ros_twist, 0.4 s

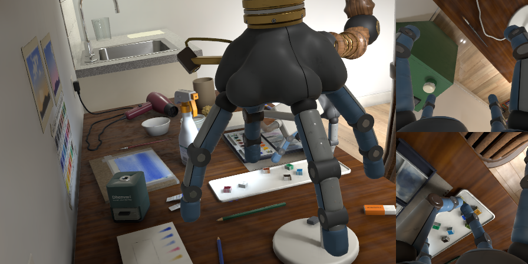R 327 67 28, 0 0 -100, 1 100 0, 0, tips 0 -11 177, 138 0 165, 0 9 177, -138 0 165. L 680 661 288, 0 0 -100, 0 -100 0, 195, tips 0 110 179, 110 0 179, 0 -110 179, -110 0 179. Base. Camera 848 1082 526, -17 -93 -34, -97 22 -12

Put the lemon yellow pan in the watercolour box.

right_twist: {linear: {x: 0.021, y: -0.019, z: 0.079}, angular: {x: 0.00, y: 0.00, z: 0.00}}
right_gripper: {position: 0.000}
right_thumb: {thumb_x: 0.000, thumb_y: 0.009, thumb_z: -0.005}
right_index: {index_x: -0.022, index_y: 0.000, index_z: 0.014}
right_middle: {middle_x: 0.000, middle_y: -0.012, middle_z: -0.009}
right_ring: {ring_x: 0.019, ring_y: 0.000, ring_z: 0.011}
left_twist: {linear: {x: 0.000, y: 0.000, z: 0.000}, angular: {x: 0.00, y: 0.00, z: 0.00}}
left_gripper: {position: 0.195}
left_thumb: {thumb_x: 0.000, thumb_y: 0.000, thumb_z: 0.000}
left_index: {index_x: 0.000, index_y: 0.000, index_z: 0.000}
left_middle: {middle_x: 0.000, middle_y: 0.000, middle_z: 0.000}
left_ring: {ring_x: 0.000, ring_y: 0.000, ring_z: 0.000}
cmd_vel: {linear: {x: 0.000, y: 0.000}, angular: {z: 0.000}}
